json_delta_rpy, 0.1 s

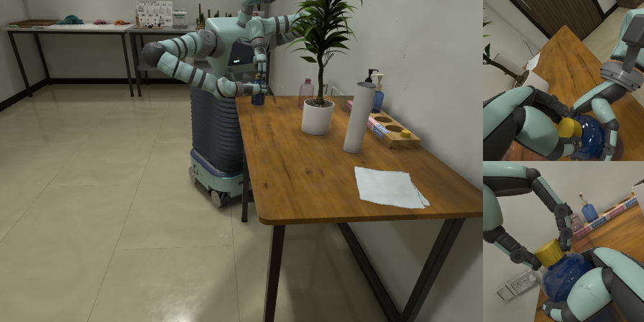R 417 -98 800, -50 84 -21, 86 51 0, 33, tips 16 17 102, 19 64 103, 5 62 105. L 429 -117 855, -1 0 -100, -96 28 1, 21, tips 13 -22 104, 20 -55 105, 5 -56 105. Base. Camera 1462 -926 1180, -71 50 -49, 57 82 2

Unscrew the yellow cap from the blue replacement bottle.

{"right": {"grip": 0.22}, "left": {"position": {"x": 0.4, "y": -0.4, "z": 0.0}, "rotation": {"roll": -0.4, "pitch": 0.1, "yaw": 11.0}, "grip": 0.08}}
